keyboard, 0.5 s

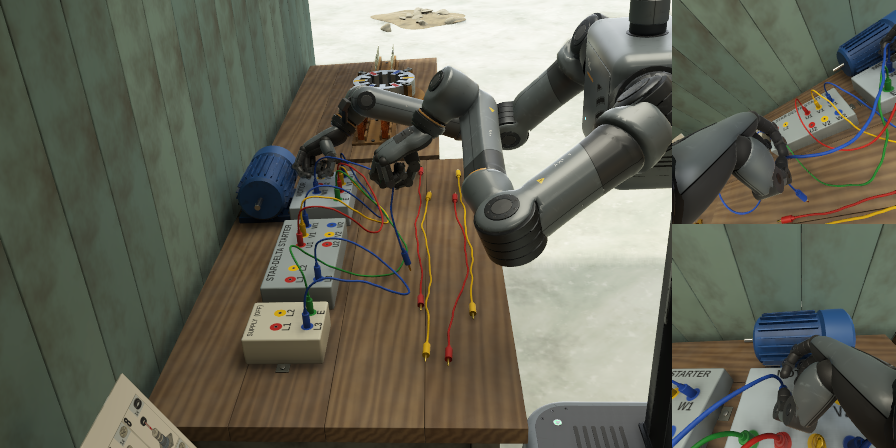R -122 726 1606, -11 76 -64, -93 14 33, 4, tips 17 32 107, 25 61 109, 6 44 75, -13 40 67. L 55 626 1304, -3 100 0, 99 3 14, 0, tips 18 -43 107, 25 -56 108, 6 -45 63, -14 -42 57. Base. Camera 814, -5 47 88, 100 10 0

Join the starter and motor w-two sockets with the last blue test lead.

R> x1 L> a1 f13 s11 q4
